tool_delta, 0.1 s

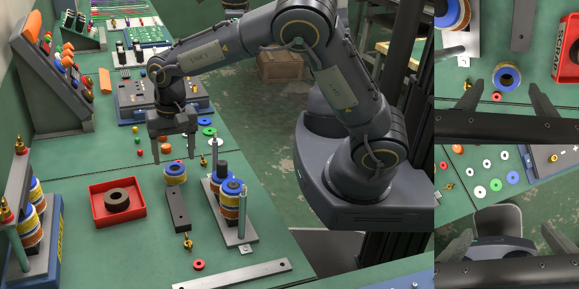R 44 370 1017, 0 100 0, 2 0 100, 110. L -103 535 771, 0 100 0, -96 0 -28, 72. Base. Camera 604, 0 55 84, 100 0 0

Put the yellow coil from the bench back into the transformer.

R500500500 L500501507500500500500 B500500500
